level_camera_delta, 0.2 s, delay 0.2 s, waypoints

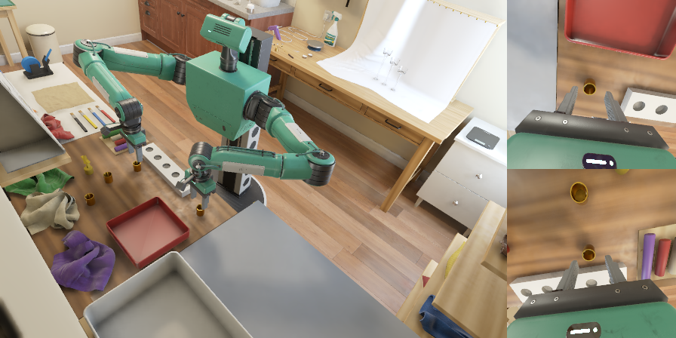R -349 850 943, 0 100 0, -71 -1 71, 52. L -73 852 739, -1 100 0, -71 -1 71, 52. Base. Camera 1727, 10 67 74, 99 -14 0

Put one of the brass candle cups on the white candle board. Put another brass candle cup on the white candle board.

R501513498500500500496 L503513501500500500497
